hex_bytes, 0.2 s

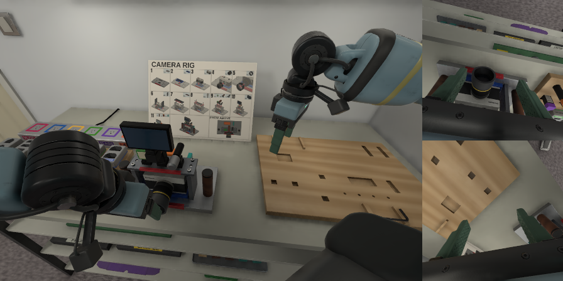R 184 289 368, -3 100 0, -63 -2 -78, 80. L -161 354 204, 3 95 30, -99 0 13, 84. Base. Head -29 38. Camera 479, 0 62 78, 100 0 0

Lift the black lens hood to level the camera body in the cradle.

80080080080080080046689EA556EB8008008003C6800800800800800
